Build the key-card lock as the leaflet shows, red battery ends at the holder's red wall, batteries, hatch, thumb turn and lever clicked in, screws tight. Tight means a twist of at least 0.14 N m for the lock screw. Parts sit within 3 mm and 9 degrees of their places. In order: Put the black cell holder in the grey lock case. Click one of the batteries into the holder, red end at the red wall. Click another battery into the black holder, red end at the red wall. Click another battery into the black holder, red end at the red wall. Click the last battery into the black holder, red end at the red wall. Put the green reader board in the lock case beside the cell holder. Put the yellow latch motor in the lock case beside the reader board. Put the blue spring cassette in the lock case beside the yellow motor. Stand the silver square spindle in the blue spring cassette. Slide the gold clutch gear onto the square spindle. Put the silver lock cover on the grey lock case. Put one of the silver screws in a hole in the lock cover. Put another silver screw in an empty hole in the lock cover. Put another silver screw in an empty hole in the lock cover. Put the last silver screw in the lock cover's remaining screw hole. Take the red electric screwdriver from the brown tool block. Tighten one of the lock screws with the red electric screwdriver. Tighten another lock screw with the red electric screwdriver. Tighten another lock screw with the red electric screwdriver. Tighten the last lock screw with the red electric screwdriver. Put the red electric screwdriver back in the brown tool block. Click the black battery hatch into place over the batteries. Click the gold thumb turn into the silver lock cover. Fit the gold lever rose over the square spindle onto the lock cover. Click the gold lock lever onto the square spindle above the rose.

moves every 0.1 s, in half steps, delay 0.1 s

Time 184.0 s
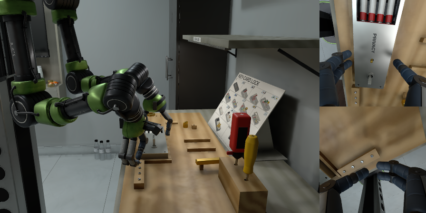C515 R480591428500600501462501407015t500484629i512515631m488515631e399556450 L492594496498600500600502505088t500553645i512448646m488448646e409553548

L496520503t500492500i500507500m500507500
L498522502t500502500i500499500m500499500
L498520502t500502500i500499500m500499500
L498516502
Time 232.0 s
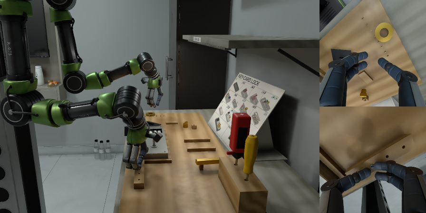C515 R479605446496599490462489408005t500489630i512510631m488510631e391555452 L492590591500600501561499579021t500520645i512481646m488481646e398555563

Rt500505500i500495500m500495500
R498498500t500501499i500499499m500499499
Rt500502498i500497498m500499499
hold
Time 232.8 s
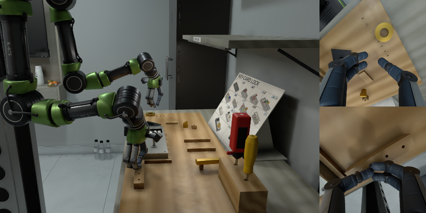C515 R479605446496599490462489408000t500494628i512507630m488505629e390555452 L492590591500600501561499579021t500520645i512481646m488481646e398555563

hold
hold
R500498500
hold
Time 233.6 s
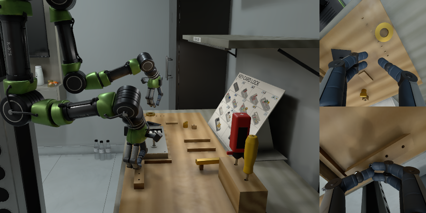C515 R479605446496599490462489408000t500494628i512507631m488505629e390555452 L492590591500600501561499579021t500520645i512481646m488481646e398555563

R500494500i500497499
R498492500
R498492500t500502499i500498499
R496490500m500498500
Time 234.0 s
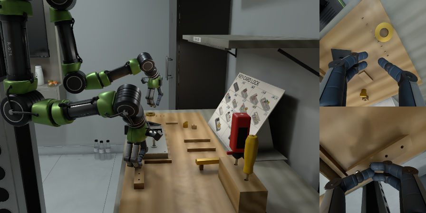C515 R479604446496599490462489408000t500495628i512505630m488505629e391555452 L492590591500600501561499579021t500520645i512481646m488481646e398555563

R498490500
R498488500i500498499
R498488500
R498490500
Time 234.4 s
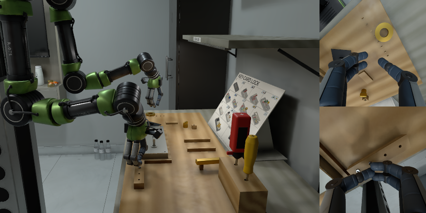C515 R479602446496599490462489408000t500495628i512504630m488504630e391555452 L492590591500600501561499579021t500520645i512481646m488481646e398555563

Rt500501500i500499500m500499500
hold
R498498500
hold
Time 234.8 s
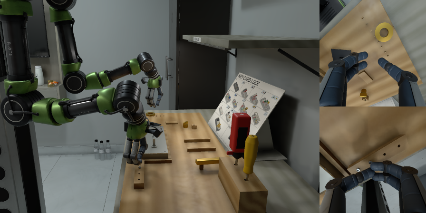C515 R479601446496599490462489408000t500495629i512505630m488504630e391555452 L492590591500600501561499579021t500520645i512481646m488481646e398555563

hold
hold
hold
hold
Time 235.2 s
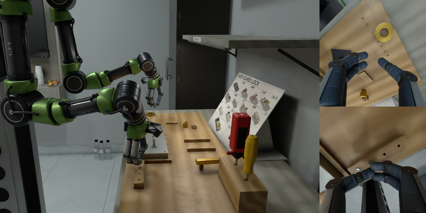C515 R479601446496599490462489408000t500495629i512505630m488504630e391555452 L492590591500600501561499579021t500520645i512481646m488481646e398555563

hold
hold
hold
hold
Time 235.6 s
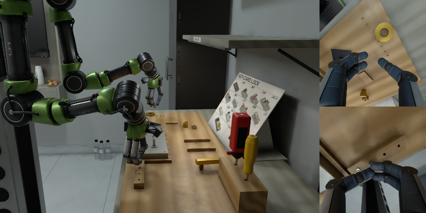C515 R479601446496599490462489408000t500495629i512505630m488504630e391555452 L492590591500600501561499579021t500520645i512481646m488481646e398555563

hold
hold
hold
hold
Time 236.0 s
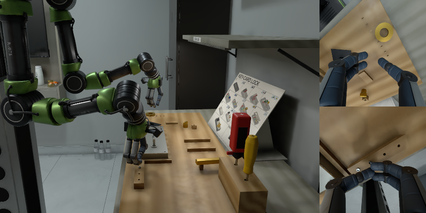C515 R479601446496599490462489408000t500495629i512505630m488504630e391555452 L492590591500600501561499579021t500520645i512481646m488481646e398555563

R498500500
R500508500t500499500i500500499m500500499
R500516500t500495500i500505500m500505500
R500516500t500491500i500509500m500509500
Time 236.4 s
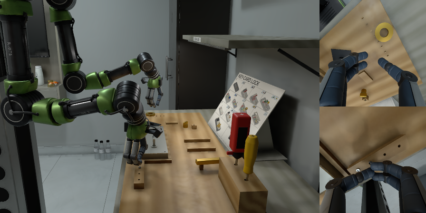C515 R479602446496599490462489408000t500494629i512505630m488504630e391555452 L492590591500600501561499579021t500520645i512481646m488481646e398555563

Rt500490501i500510501m500510501
Rt500493501
hold
hold
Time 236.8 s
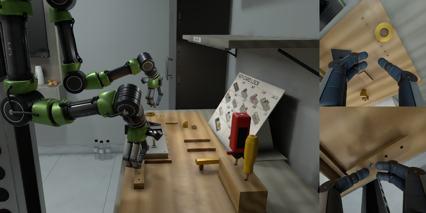C515 R480603446496599490462489408013t500484629i512514631m488514631e391555452 L492590591500600501561499579021t500520645i512481646m488481646e398555563

R500502502
R502506502
R502508502
R500506500
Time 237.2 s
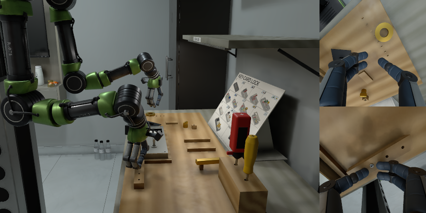C515 R480604446496599490462489408014t500484630i512515631m488515631e391555452 L492590591500600501561499579021t500520645i512481646m488481646e398555563

R498504500
R498502500502500500500
hold
hold
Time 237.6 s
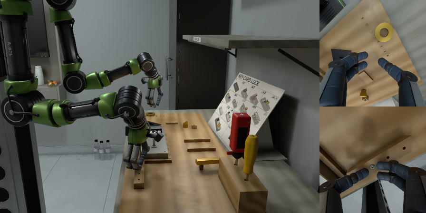C515 R480605446496599491462490408014t500484629i512515631m488515631e391555452 L492590591500600501561499579021t500520645i512481646m488481646e398555563

hold
hold
Rt500504500i500495499m500495499
Rt500505500
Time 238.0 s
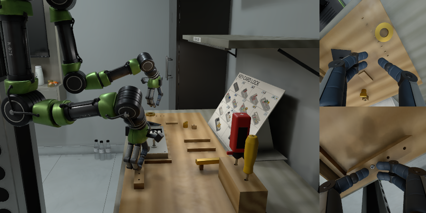C515 R480605446496600491462490408014t500484629i512515631m488515631e391555452 L492590591500600501561499579021t500520645i512481646m488481646e398555563

Ri500495500m500495500
Rt500505500i500495500m500495500
R498498500t500505500i500495500m500495500
Rt500505500i500495500m500495500
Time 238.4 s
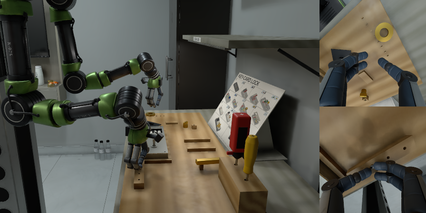C515 R480605446496599491462490408002t500490629i512509631m488509631e391555452 L492590591500600501561499579021t500520645i512481646m488481646e398555563

Rt500500499i500499500m500500499
Rt500501498i500498498m500500499
Ri500497497m500500499
Rt500503499i500496498m500498500
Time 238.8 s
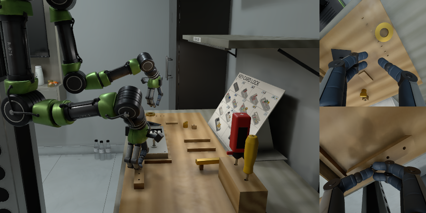C515 R480605446496599491462490408000t500492628i512509631m488507630e391555452 L492590591500600501561499579021t500520645i512481646m488481646e398555563

hold
hold
hold
Rm500499499
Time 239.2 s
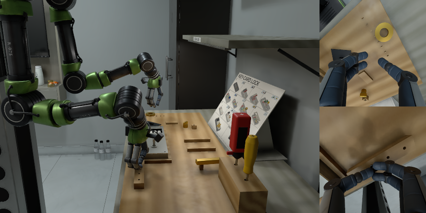C515 R480605446496599491462490408000t500492629i512509632m488505630e391555452 L492590591500600501561499579021t500520645i512481646m488481646e398555563

hold
hold
R498498500
hold
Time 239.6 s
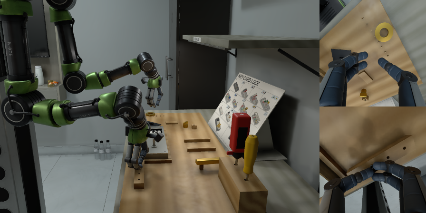C515 R480605446496599491462490408000t500492629i512509632m488504629e391555452 L492590591500600501561499579021t500520645i512481646m488481646e398555563

R498496500
hold
R498494500
R498494500
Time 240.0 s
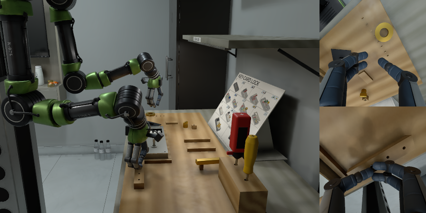C515 R480604446496599491462490408000t500492629i512509632m488504629e391555452 L492590591500600501561499579021t500520645i512481646m488481646e398555563

R498494500
R498492500
R498490500
R498488500
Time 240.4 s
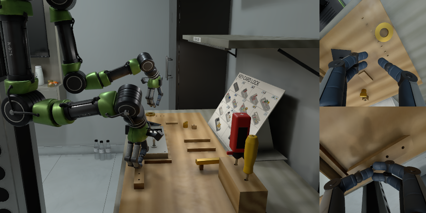C515 R480603446496599491462490408000t500492629i512509632m488504629e391555452 L492590591500600501561499579021t500520645i512481646m488481646e398555563

R498488500
R498488500
R498490500
R498492500
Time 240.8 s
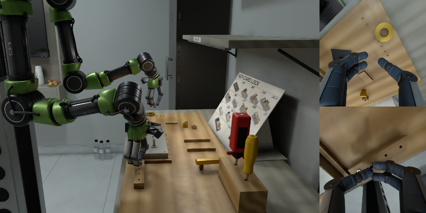C515 R480602446496599491462490408000t500492629i512509632m488504629e392555452 L492590591500600501561499579021t500520645i512481646m488481646e398555563

hold
hold
hold
R498494500
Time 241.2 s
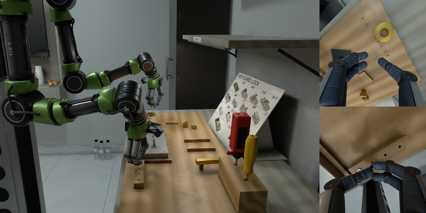C515 R480601446496599491462490408000t500492629i512509632m488504629e392555452 L492590591500600501561499579021t500520645i512481646m488481646e398555563

R498490502
R500480502
R499472506
R503462525
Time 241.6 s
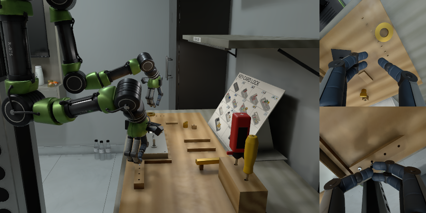C515 R480599446496599491462490408000t500492629i512509632m488504629e392555452 L492590591500600501561499579021t500520645i512481646m488481646e398555563

R508460549502500498500
R516464587
R522472616504500498500
R527480638506500499500
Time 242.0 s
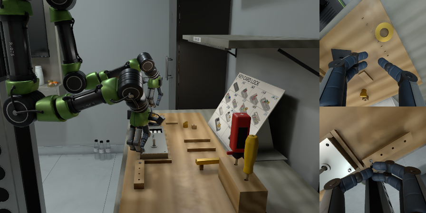C515 R482593456496600491462491408000t500492629i512509632m488504629e393556452 L492590591500600501561499579021t500520645i512481646m488481646e398555563

R528488649506500497500
R528496652506500497500
R528498652506500497500
R528500652508500497500
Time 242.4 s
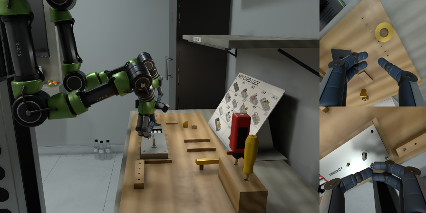C515 R488591485498600494462494408000t500492629i512509632m488504629e401556452 L492590591500600501561499579021t500520645i512481646m488481646e398555563

R528498652508500497500
R528500652508500497500
R528500650508500497500
R526506646
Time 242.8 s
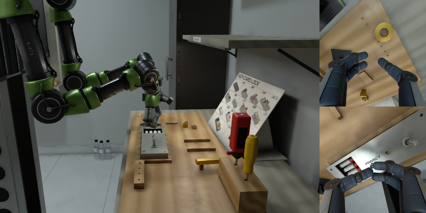C515 R493591511499600498462498407000t500492629i512509632m488504629e411554458 L492590591500600501561499579021t500520645i512481646m488481646e398555563

R526512636506500497500
R521526611
R516536583506500497500
R509530545
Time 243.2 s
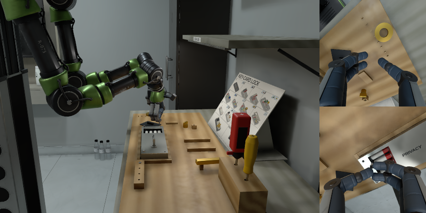C515 R496594531500600500463500407000t500492629i512509632m488504629e418552465 L492590591500600501561499579021t500520645i512481646m488481646e398555563

hold
hold
hold
R498500498500500500500
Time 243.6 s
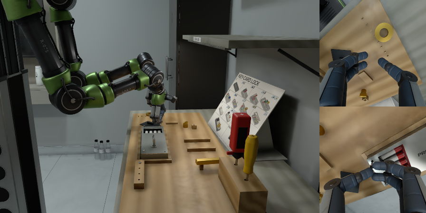C515 R497597535501600502463502407000t500492629i512509632m488504629e420551468 L492590591500600501561499579021t500520645i512481646m488481646e398555563

hold
hold
R498502498
R498504498
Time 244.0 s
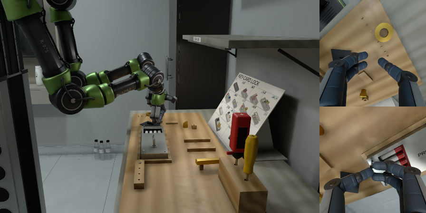C515 R497597535500600502463502407000t500492629i512509632m488504629e420551468 L492590591500600501561499579021t500520645i512481646m488481646e398555563

R498506498
R500506498
hold
hold
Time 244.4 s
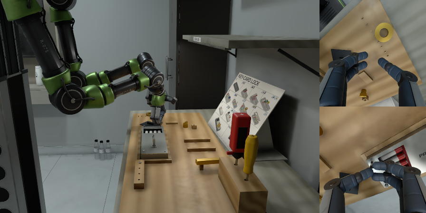C515 R497598535500600502463502407000t500492629i512509632m488504629e420551467 L492590591500600501561499579021t500520645i512481646m488481646e398555563

hold
hold
R496500498
R496502498
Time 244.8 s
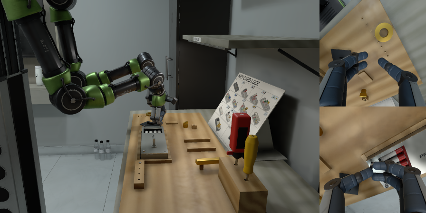C515 R497598535500600502463502407000t500492629i512509632m488504629e420551467 L492590591500600501561499579021t500520645i512481646m488481646e398555563

R496504498
R498506500
R498508500t500503498
R498508500
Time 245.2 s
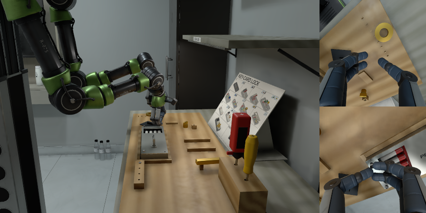C515 R497600535500600502463502407000t500492629i512509632m488504629e420551467 L492590591500600501561499579021t500520645i512481646m488481646e398555563

R498506498
hold
R498500498
hold
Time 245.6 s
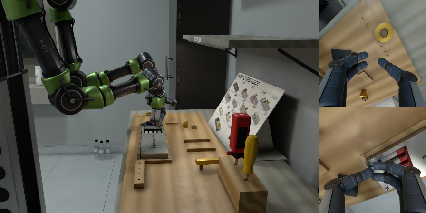C515 R497600534500600502463502407000t500493629i512508631m488504629e420551467 L492590591500600501561499579021t500520645i512481646m488481646e398555563

Rt500501499
Rt500501500i500498499m500501501
R498496498t500501500i500499500m500500501
R500492500t500499500i500501500m500501500
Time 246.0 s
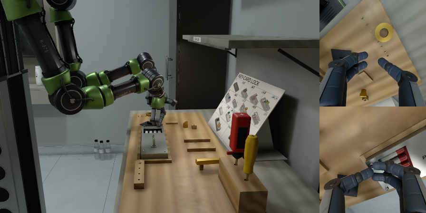C515 R497600534500600502463502407000t500493629i512508631m488505629e420551467 L492590591500600501561499579021t500520645i512481646m488481646e398555563

R500486500t500498500i500503500m500502500
R498478498t500496500i500504500m500504500
R495468487t500492500i500507499m500509500
R491460473i500505499
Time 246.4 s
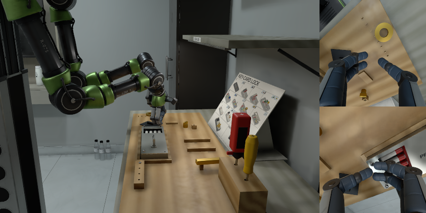C515 R497598534501600502463502407002t500490629i512511632m488507630e420551467 L492590591500600501561499579021t500520645i512481646m488481646e398555563

R483462438498500502500m500506501
R476470402496500502500t500498501i500501500m500503501
R469480371494500503500m500502501
R465488357494500503500
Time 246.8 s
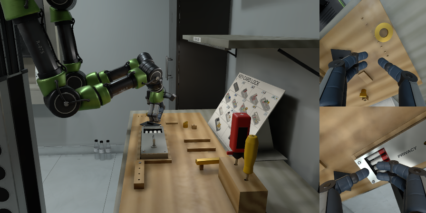C515 R495592523500600501462501407013t500484629i512515631m488514630e417553463 L492590591500600501561499579021t500520645i512481646m488481646e398555563

R462494348494500503500
R462498346492500503500
R462500346
R462500346492500503500
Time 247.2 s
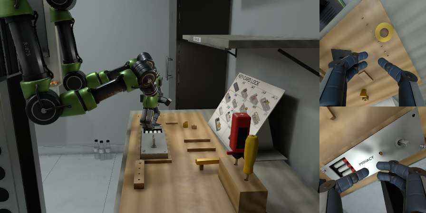C515 R489591497499600497462497407014t500484630i512515631m488515630e405555454 L492590591500600501561499579021t500520645i512481646m488481646e398555563

R462504346492500503500
R464510349492500503500
R465524357492500503500
R470538369
